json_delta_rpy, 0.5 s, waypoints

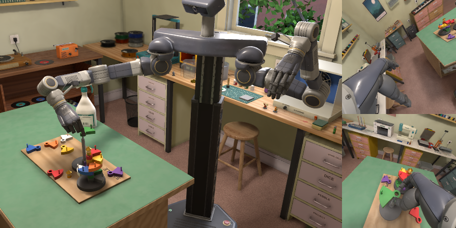R 477 -427 180, -29 25 -93, 65 76 0, 8, tips 15 30 124, 15 63 125, 7 45 63, -10 43 56, -22 41 51. L 373 339 437, 2 -5 -100, -92 38 -4, 96, tips 15 12 123, 21 -106 124, 4 -106 125, -13 -107 122, -28 -104 102. Base. Camera 1634 304 885, -87 -25 -42, -29 96 3

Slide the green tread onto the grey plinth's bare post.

{"right": {"position": {"x": 1.7, "y": -2.0, "z": -63.7}, "rotation": {"roll": 0.2, "pitch": 0.5, "yaw": -2.7}, "grip": 0.00, "thumb": {"thumb_x": 2.5, "thumb_y": 19.9, "thumb_z": -6.3}, "index": {"index_x": 2.8, "index_y": -18.7, "index_z": -6.6}, "middle": {"middle_x": 0.0, "middle_y": 0.0, "middle_z": -0.1}, "ring": {"ring_x": -0.1, "ring_y": 0.3, "ring_z": -0.3}, "little": {"little_x": 0.4, "little_y": 0.0, "little_z": 0.0}}, "left": {"position": {"x": -0.1, "y": -0.1, "z": 0.1}, "rotation": {"roll": 0.1, "pitch": 0.0, "yaw": 0.0}}, "base": {"forward": -0.1, "left": 0.1, "turn_left": 0.0}}
